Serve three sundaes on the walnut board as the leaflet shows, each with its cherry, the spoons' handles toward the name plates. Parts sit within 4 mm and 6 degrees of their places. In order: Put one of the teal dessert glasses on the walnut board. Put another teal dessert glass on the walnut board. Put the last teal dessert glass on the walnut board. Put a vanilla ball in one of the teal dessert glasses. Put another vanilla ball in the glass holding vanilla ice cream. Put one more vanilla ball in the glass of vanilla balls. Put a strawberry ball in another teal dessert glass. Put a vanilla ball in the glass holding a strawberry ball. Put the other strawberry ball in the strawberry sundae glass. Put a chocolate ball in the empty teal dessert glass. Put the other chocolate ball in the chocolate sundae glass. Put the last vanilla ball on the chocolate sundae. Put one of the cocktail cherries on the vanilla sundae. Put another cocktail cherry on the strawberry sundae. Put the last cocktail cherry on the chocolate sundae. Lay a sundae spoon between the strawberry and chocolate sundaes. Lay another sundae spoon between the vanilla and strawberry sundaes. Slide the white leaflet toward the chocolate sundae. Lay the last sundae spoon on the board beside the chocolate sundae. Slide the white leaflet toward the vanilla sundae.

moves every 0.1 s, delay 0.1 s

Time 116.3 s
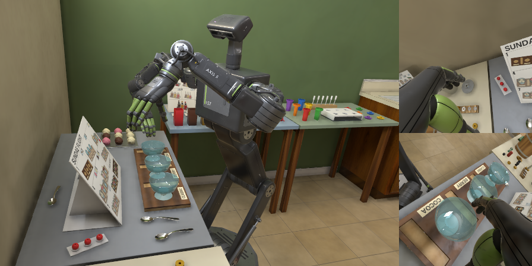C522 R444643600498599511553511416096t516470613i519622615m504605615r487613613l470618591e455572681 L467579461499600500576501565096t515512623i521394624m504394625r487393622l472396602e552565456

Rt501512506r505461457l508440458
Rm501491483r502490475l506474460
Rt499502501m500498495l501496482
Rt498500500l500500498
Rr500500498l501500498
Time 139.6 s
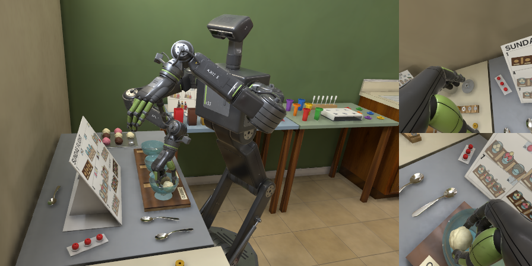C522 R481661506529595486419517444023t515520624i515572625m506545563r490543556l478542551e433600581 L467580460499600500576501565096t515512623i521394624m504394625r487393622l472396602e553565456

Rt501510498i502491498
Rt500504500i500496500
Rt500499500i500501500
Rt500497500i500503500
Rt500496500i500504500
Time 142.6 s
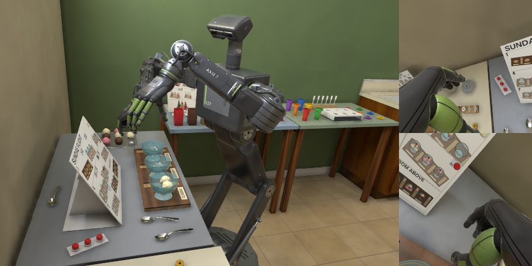C522 R423643588512599506405513471029t515516624i515577626m506543574r490540566l478539559e442577669 L467579461499600500576501565096t515512623i521394624m504394625r487393622l472396602e552565456

R467505550505505503500
R467506550505505502500
R467508550505505502500
R468510549505505502500
R468512550506505502500e510501506 Le499500500
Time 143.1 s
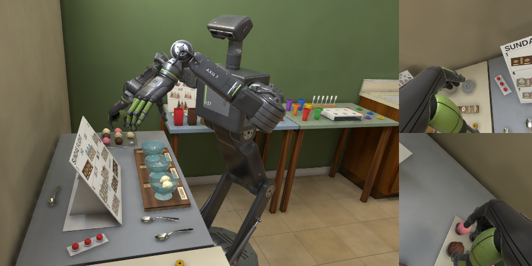C522 R404647615509599514402512481029t515516624i515577626m506543574r490540566l478539559e455575681 L467579461499600500576501565096t515512623i521394624m504394625r487393622l472396602e552565456

R468514549506505502500e505502503
R467515548505505503500e500501500
R469516548505505502500e496500498
R470515545505505502500e492501495
R475513538505504502500
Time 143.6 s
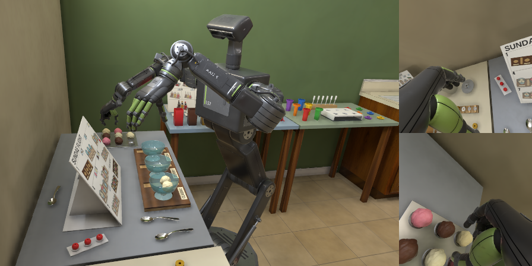C522 R385655642508597523401510491029t515516624i515577626m506543574r490540566l478539559e458575683 L467580461499600500576501565096t515512623i521394624m504394625r487393622l472396602e552565456

R480510530504503502500
R489505517502502501500
hold
hold
hold
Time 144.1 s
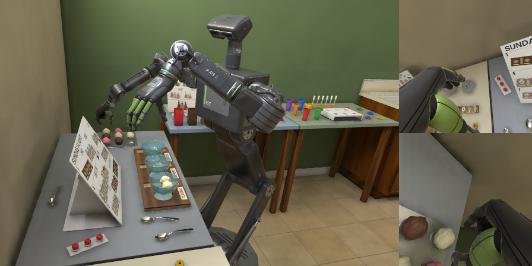C522 R376660655508596528400509497029t515516624i515577626m506543574r490540566l478539559e454576680 L467579461499600500576501565096t515512623i521394624m504394625r487393622l472396602e552565456

hold
R501499500
R501504500t500496500i500504500
R501513499
R501520499i500504500
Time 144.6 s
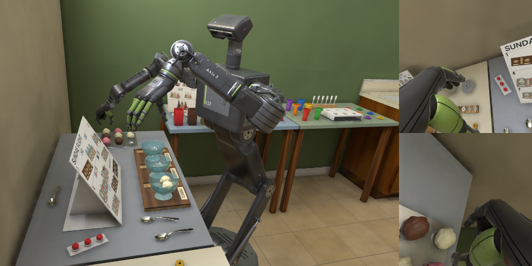C522 R376662655508596527400509497032t515514625i515579626m506543574r490540566l478539559e454576680 L467579461499600500576501565096t515512623i521394624m504394625r487393622l472396602e552565456

R501523499
R502520499
R502515500
R502508500
R501502500
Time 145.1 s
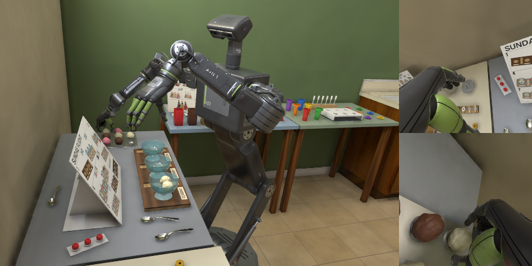C522 R376673654508596528400509497035t515512624i515582626m506543574r490540566l478539559e449577676 L467580461499600500576501565096t515512623i521394624m504394625r487393622l472396602e552565456

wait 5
R502498499
hold
hold
R501498499
hold
Rt500506500i500495500
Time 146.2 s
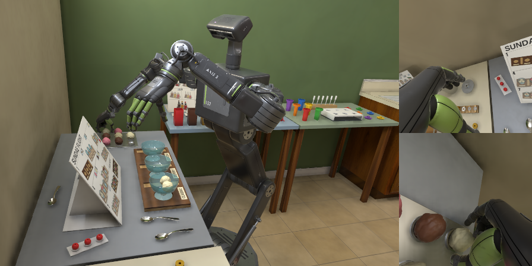C522 R376673654508596528400509497035t515512624i515582626m506543574r490540566l478539559e449577676 L467579461499600500576501565096t515512623i521394624m504394625r487393622l472396602e552565456

hold
Ri500495500
Rt500504500i500494500
Rt500504500i500494500
Rt500504500i500494500
